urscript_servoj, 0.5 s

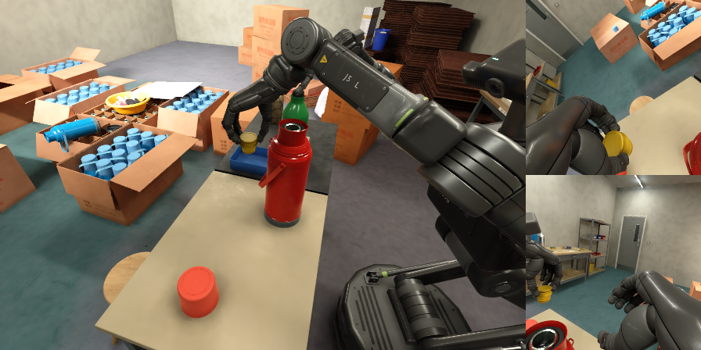R joints 137 68 -87 107 89 -47 55, 572 -225 402, 40 57 -71, 88 -3 47, 40, tips 14 19 125, 21 74 125, 4 74 126, -12 75 121, -27 77 109. L joints 139 2 -99 46 99 -77 33, 671 -15 353, 0 1 -100, -98 21 0, 32, tips 16 -22 124, 21 -68 125, 4 -71 125, -12 -64 122, -27 -66 109. Torso joints 125. Camera 638 487 634, 0 -79 -62, -100 -3 4
servoj([2.3945, 1.1875, -1.5163, 1.8747, 1.5545, -0.8213, 0.9572]) # right
rq_move(148) # right
set_thumb([0.014, 0.019, 0.125]) # right
set_index([0.021, 0.074, 0.125]) # right
set_middle([0.004, 0.074, 0.126]) # right
set_ring([-0.012, 0.075, 0.121]) # right
set_little([-0.027, 0.077, 0.109]) # right
servoj([2.4231, 0.0340, -1.7227, 0.7969, 1.7358, -1.3413, 0.5707]) # left
rq_move(169) # left
set_thumb([0.016, -0.022, 0.124]) # left
set_index([0.021, -0.068, 0.125]) # left
set_middle([0.004, -0.071, 0.125]) # left
set_ring([-0.012, -0.064, 0.122]) # left
set_little([-0.027, -0.066, 0.109]) # left
set_torso([0.125])

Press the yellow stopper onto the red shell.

servoj([2.3967, 1.1853, -1.5152, 1.8733, 1.5547, -0.8238, 0.9580]) # right
rq_move(150) # right
set_thumb([0.015, 0.019, 0.124]) # right
set_middle([0.005, 0.074, 0.126]) # right
set_ring([-0.013, 0.074, 0.122]) # right
set_little([-0.027, 0.076, 0.109]) # right
servoj([2.5187, -0.0280, -1.6360, 0.9150, 1.7681, -1.4080, 0.6876]) # left
rq_move(207) # left
set_thumb([0.016, -0.038, 0.121]) # left
set_index([0.020, -0.059, 0.123]) # left
set_middle([0.005, -0.065, 0.124]) # left
set_ring([-0.012, -0.065, 0.122]) # left
